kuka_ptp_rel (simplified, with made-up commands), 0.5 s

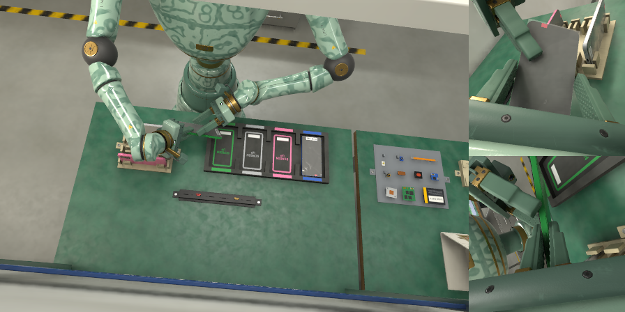R joints 67 9 -80 49 -102 110 -70, 428 -11 146, -60 45 -66, 67 -16 -73, 8. L joints 46 42 -95 111 -38 -28 -118, 397 16 130, 56 -76 -32, -74 -29 -61, 74. Torso joints 419. Base. Camera 862 115 1131, -35 3 -94, -12 99 8

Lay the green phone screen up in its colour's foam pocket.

R: PTP_REL {A1 0.40, A2 -0.34, A3 -0.14, A4 -0.75, A5 0.10, A6 0.45, A7 -0.44}
R: GRIP(32.3)
L: GRIP(64.2)
